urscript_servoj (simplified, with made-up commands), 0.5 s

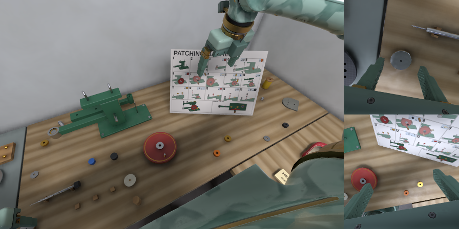R joints 107 72 -90 119 126 -110 83, 430 -340 322, 20 0 -98, 0 -100 0, 110. L joints 66 78 -98 118 85 -72 67, 321 374 47, 0 -1 -100, 1 -100 1, 62. Torso joints 374. Base. Head -26 52. Camera 121 -33 603, 55 -27 -79, -44 -90 0
right: servoj([1.8762, 1.2606, -1.5708, 2.0773, 2.1942, -1.9182, 1.4407])
right: rq_move(0)
left: servoj([1.1520, 1.3567, -1.7127, 2.0615, 1.4905, -1.2518, 1.1766])
left: rq_move(111)
set_torso([0.374])
set_base([0.000, 0.000, 0.0000])
set_head([-0.4525, 0.9092])

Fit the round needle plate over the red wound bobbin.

left: servoj([1.1097, 1.3149, -1.7229, 1.9940, 1.4462, -1.1900, 1.1519])
set_base([0.000, 0.000, 0.0001])
